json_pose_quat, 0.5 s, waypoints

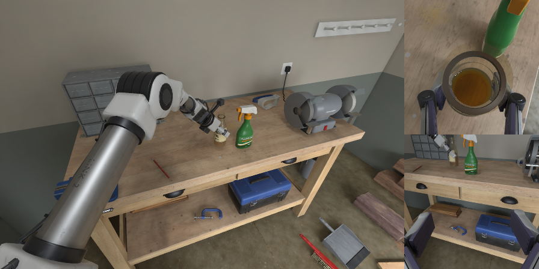R 624 -363 128, 45 89 -7, 90 -44 4, 96. L 813 266 110, 62 -28 -74, -42 -91 -1, 57. Camera 136 36 617, 72 35 -60, 43 -90 0
{"right": {"position": [0.624, -0.363, 0.128], "rotation": [0.346, -0.614, -0.398, -0.587], "gripper": 0.096}, "left": {"position": [0.813, 0.266, 0.110], "rotation": [0.074, 0.910, -0.201, 0.355], "gripper": 0.057}}

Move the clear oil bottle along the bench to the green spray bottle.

{"right": {"position": [0.624, -0.363, 0.129]}, "left": {"position": [0.823, 0.236, 0.074], "rotation": [0.094, 0.900, -0.247, 0.346], "gripper": 0.043}}
